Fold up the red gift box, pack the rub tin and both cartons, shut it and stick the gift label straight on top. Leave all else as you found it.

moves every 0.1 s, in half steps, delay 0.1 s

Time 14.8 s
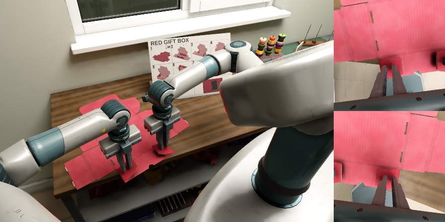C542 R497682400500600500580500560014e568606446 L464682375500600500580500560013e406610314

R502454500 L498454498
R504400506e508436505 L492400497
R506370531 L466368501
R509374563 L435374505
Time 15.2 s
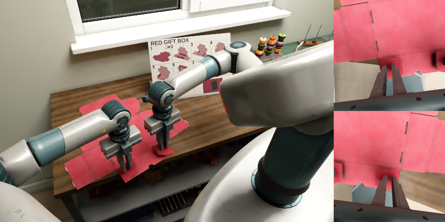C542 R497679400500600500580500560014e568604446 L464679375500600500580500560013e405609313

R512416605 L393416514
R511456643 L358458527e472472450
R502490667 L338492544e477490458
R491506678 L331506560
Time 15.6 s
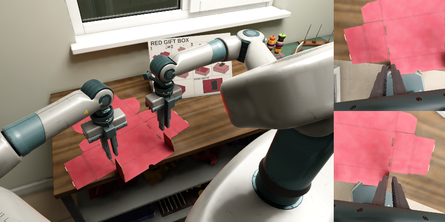C542 R499664414500600500580500560014e577595447 L451663377500600500580500560013e401599308

R479514679 L332514570
R473522678 L336522574
R468542664e468520500 L348542573
R469560644 L369560566
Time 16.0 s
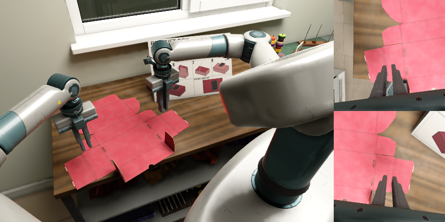C542 R497665441500600499580500560014e581596447 L425665387501600500580499560013e400599306

R477554599 L410554547
L450536526
R495514520
hold
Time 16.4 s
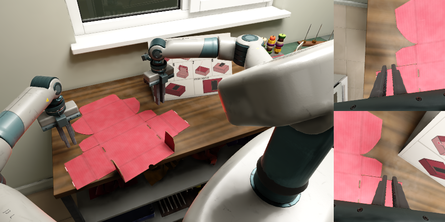C542 R493673460501600499580500560014e577600447 L408673397501600499580500560013e403603311

hold
hold
hold
hold
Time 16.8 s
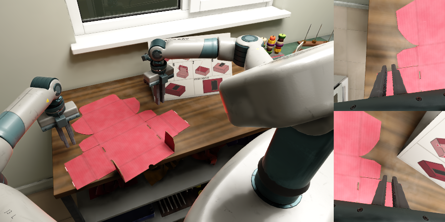C542 R493674461500600500580500560014e577600447 L407673397500600500580500560013e404603311

R492540497 L502542504
R484578497 L503580510500498500500
R482588495 L505590510
R482566495 L505566510
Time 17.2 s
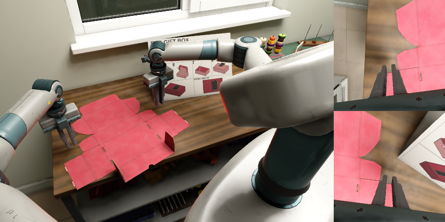C542 R492678461500600500580500560014e575602446 L408678397500600500580500560013e404606312

R485530489 L511530509
R485506487 L515506509
R487492485 L516492507
R491484489 L510486505
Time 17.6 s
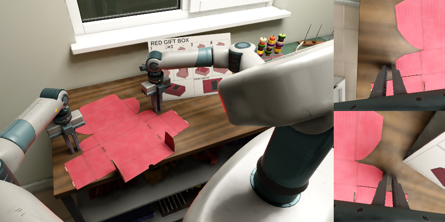C542 R489686460500600500580500560014e573607446 L409686400500600500580500560013e406610314

R489470489e490486499 L510472505
R487458487e490480499 L514460507
R483450485e486478499 L519450509
R481450483e484480499 L523450512
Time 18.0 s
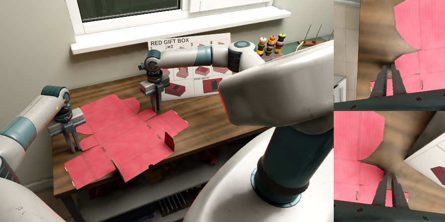C542 R488683459501600501580499560013e572605446 L409683400499600499580501561012e406608315

R479456480e482482499 L525458514
R483468485 L519468511
R504486500 L498486494
R527508518 L476508478
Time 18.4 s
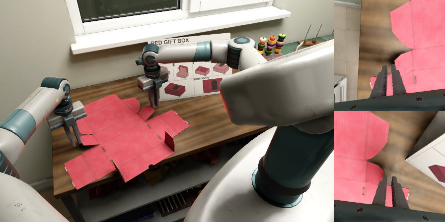C542 R486676458501600501580499560013e570601446 L411676401499600499580501561012e407605317

R532540522 L470542474
R523562514 L479564480
R502556498 L498558494
R487536487498500504500 L514536507504500498500
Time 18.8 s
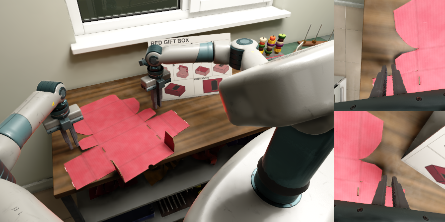C542 R490681460500600500580500560014e573604446 L408681399500600500580500560013e405607314

R481504485489500515500 L519506511513500485500
R481482483478500530500 L521482514524500470500
R479470480471500540500e556514502 L523470514531500460500
R474466476469500542500 L529466518533500458500
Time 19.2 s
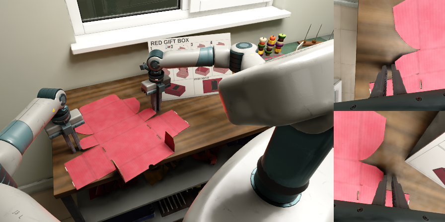C542 R488685459495600496580507560013e575607446 L410685400505600504580493560013e405611312

R466466471478500532500 L536466525524500468500
R458468467487500519500 L544468529
R451470460498500504500 L551470536502502496500
R447470458509500489500 L551470538493500512500
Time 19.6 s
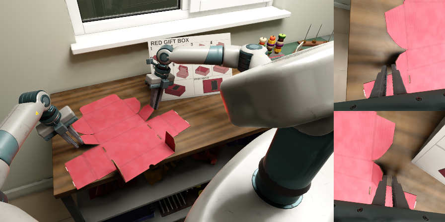C542 R484679456477596483577529557014e582608446 L414679403523596518576471558013e402614306

R445468456518500475500 L555466540482500525500
R441472451527500466500 L559470541475500534500
R438482449529500464500 L565484545473500536500
R436498449526500470500 L565500547476500532500
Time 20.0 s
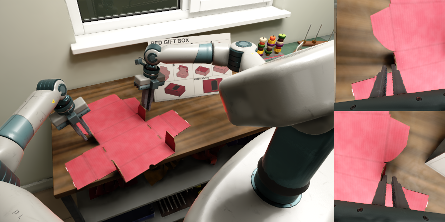C542 R475675450486598489579518559014e570605446 L422675410515598511578481559013e407609317

R445522456518500479500e390494474 L555524540484500523500
R460544467e423514478 L540544529
R479554480e459522487 L521554514
R493554491 L508554503
